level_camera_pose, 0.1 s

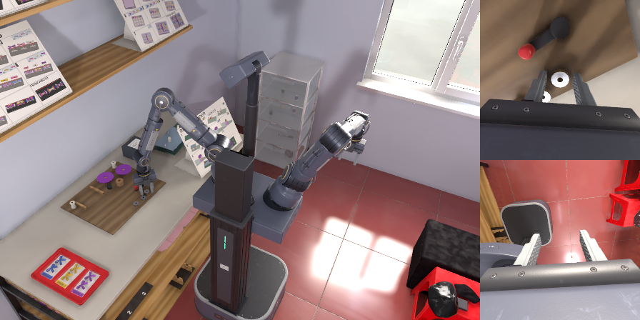R 553 1134 1388, 0 100 0, 89 0 -46, 62. L -424 1416 1423, -1 100 0, 91 1 42, 41. Base. Camera 1441, 3 64 77, 100 -4 0
R638784597500600500589500454062 L394854606499600500591501542041 B500500500

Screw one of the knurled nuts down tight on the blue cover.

L394854606499600500591501542016
